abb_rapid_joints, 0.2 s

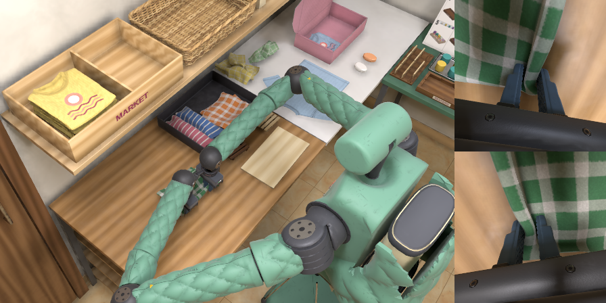R joints 76 20 -99 110 69 -82 2, 614 100 815, 6 0 -100, 100 1 6, 18. L joints 62 57 -83 123 65 -82 -24, 610 243 815, 5 -1 -100, -100 0 -5, 20. Torso joints 692. Base. Camera -135 878 2474, 39 -46 -80, -73 -68 4
T_ROB_R: MoveAbsJ [76.1,20.3,-99.1,109.7,69.2,-81.6,1.8], vmax, fine, tool0;
T_ROB_R: g_MoveTo 17.9;
T_ROB_L: MoveAbsJ [62.0,57.5,-83.2,122.8,65.4,-82.3,-24.3], vmax, fine, tool0;
T_ROB_L: g_MoveTo 19.8;
Set_torso [692.3];
Set_base [0.0,0.0,0.0];

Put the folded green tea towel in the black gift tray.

T_ROB_R: MoveAbsJ [76.0,20.5,-99.2,109.7,68.1,-81.1,1.9], vmax, fine, tool0;
T_ROB_R: g_MoveTo 12.1;
T_ROB_L: MoveAbsJ [61.9,57.3,-83.4,122.6,64.2,-82.2,-24.1], vmax, fine, tool0;
T_ROB_L: g_MoveTo 11.8;
Set_base [0.1,0.0,0.0];
